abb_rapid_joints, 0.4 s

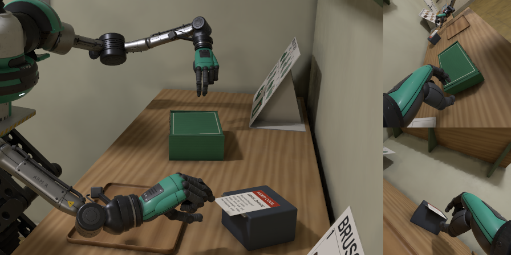R joints 82 58 -113 55 55 50 41, 667 -389 88, 72 42 -54, 47 28 84, 16, tips 16 24 124, 16 68 125, 6 43 73, -10 40 65, -21 39 59. L joints 64 49 -35 69 94 -92 -63, 560 317 139, 1 -3 -100, -27 96 -3, 36, tips 15 -21 124, 24 -72 126, 6 -72 125, -10 -40 66, -21 -39 60. Torso joints 268. Base. Camera 768 -1230 533, -14 94 -32, 99 16 2
T_ROB_R: MoveAbsJ [82.5,58.3,-113.4,55.3,54.7,50.1,40.5], vmax, fine, tool0;
T_ROB_R: g_MoveTo 16.3;
T_ROB_R: Set_thumb [15.8,24.3,123.6];
T_ROB_R: Set_index [16.1,67.7,124.5];
T_ROB_R: Set_middle [6.2,43.4,72.7];
T_ROB_R: Set_ring [-9.9,40.2,65.0];
T_ROB_R: Set_little [-21.5,39.1,59.0];
T_ROB_L: MoveAbsJ [64.3,48.6,-34.9,68.7,94.4,-92.2,-62.5], vmax, fine, tool0;
T_ROB_L: g_MoveTo 36.3;
T_ROB_L: Set_thumb [15.1,-21.1,124.2];
T_ROB_L: Set_index [23.8,-72.4,125.6];
T_ROB_L: Set_middle [6.1,-72.3,124.8];
T_ROB_L: Set_ring [-9.9,-39.9,66.0];
T_ROB_L: Set_little [-21.5,-38.9,59.7];
Set_torso [267.5];
Set_base [0.0,0.0,0.0];

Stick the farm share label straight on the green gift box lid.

T_ROB_R: MoveAbsJ [81.1,56.4,-113.0,52.3,55.4,51.5,40.6], vmax, fine, tool0;
T_ROB_R: g_MoveTo 21.0;
T_ROB_R: Set_thumb [14.8,21.3,124.6];
T_ROB_R: Set_index [15.0,71.7,125.5];
T_ROB_R: Set_middle [6.2,43.4,74.7];
T_ROB_R: Set_ring [-9.9,40.2,66.0];
T_ROB_R: Set_little [-21.5,39.1,60.0];
T_ROB_L: MoveAbsJ [64.3,48.6,-34.9,68.6,94.4,-92.2,-62.6], vmax, fine, tool0;
T_ROB_L: g_MoveTo 36.6;
T_ROB_L: Set_thumb [15.2,-20.8,124.2];
T_ROB_L: Set_index [23.8,-72.5,125.3];
T_ROB_L: Set_middle [6.0,-72.5,124.7];
T_ROB_L: Set_ring [-10.0,-40.1,65.6];
T_ROB_L: Set_little [-21.3,-38.9,59.7];
Set_base [0.0,0.2,0.0];
